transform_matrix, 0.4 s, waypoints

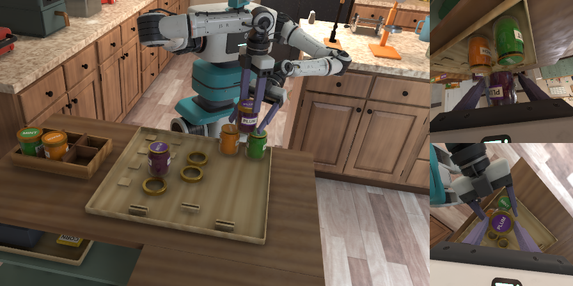R 409 -199 1113, 0 0 -100, 98 -18 0, 71. L 411 -205 1039, 30 -83 -47, 94 34 0, 95. Base. Camera 1176 -938 1636, -66 52 -54, 58 81 8
right matrix: 0.180 0.984 0.005 0.409 0.984 -0.180 -0.003 -0.199 -0.002 0.005 -1.000 1.113; gripper: 0.071
left matrix: -0.161 0.940 0.299 0.411 0.445 0.340 -0.828 -0.205 -0.881 -0.001 -0.474 1.039; gripper: 0.095
base: 0.000 0.000 0.000

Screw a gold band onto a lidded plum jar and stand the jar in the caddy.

right matrix: 0.176 0.984 0.004 0.408 0.984 -0.176 0.004 -0.200 0.005 0.003 -1.000 1.114; gripper: 0.061
left matrix: -0.162 0.940 0.299 0.405 0.445 0.340 -0.828 -0.190 -0.881 -0.001 -0.474 1.040
